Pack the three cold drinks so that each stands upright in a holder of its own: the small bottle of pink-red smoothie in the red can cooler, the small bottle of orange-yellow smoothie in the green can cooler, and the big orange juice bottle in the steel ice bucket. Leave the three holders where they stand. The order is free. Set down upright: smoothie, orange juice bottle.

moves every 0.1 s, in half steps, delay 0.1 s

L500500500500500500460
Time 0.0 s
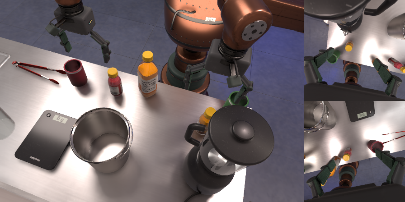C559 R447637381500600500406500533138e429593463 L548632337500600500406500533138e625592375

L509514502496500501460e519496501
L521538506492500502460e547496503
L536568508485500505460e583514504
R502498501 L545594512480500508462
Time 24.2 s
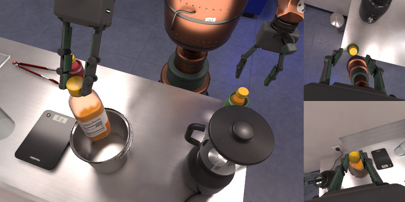C559 R462590315479577439406500533039e463575434 L590640361494598483406500533085e680590395

R501528504
R501558504
R501582504
R501604504
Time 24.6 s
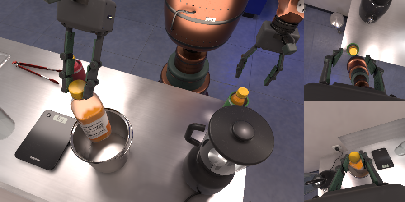C559 R462594316478576439406500533039e460578434 L590640361494598483406500533085e680590395

R501612504
R501616504499498498500
R501614504
R501612504
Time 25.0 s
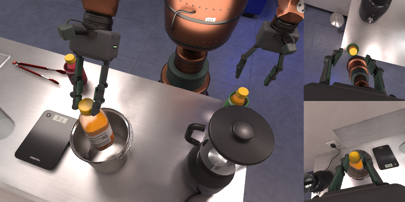C559 R462617316479576439406500533039e451591437 L590640361494598484406500533085e680590395

R501604504
R501588504
R501570504
R501548504
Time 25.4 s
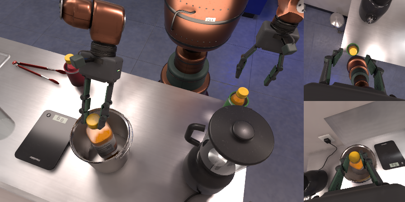C559 R462636316479576439405500533039e448599438 L590640361494598484406500533085e680590395

R503530503
R503516503
R501508504
hold
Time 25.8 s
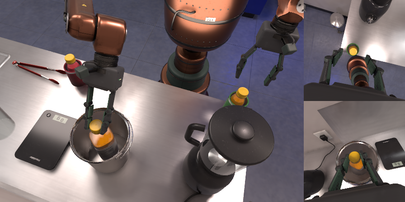C559 R462642316479576439405500532039e447601438 L590640361494598483406500533085e680590395

hold
hold
hold
R501496502
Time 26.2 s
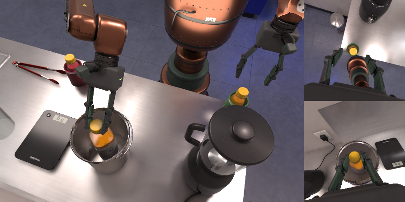C559 R462642316479576439405500532039e447601438 L590640361494598483406500533085e680590395

hold
hold
hold
R500500500500500500515
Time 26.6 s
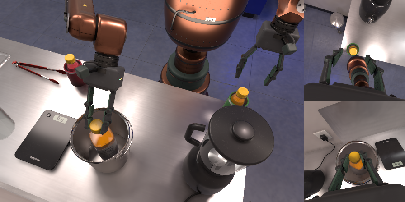C559 R462642316479576439405500532039e447601438 L590640361494598483406500533085e680590395

hold
hold
hold
hold
